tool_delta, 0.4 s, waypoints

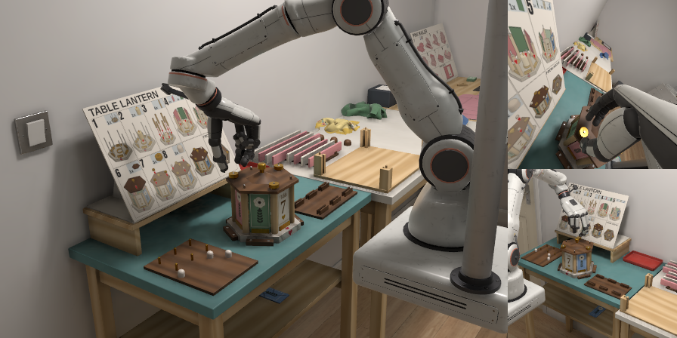R -71 528 1458, 2 100 1, 72 -2 70, 38, tips 21 36 177, 34 96 178, 9 94 178, -14 57 94, -30 56 84. Base. Camera 720, -1 35 94, 100 3 0

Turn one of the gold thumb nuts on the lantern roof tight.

R500500502499500499490t500507499i500494499m500495499r500500499l500500499 B500500500
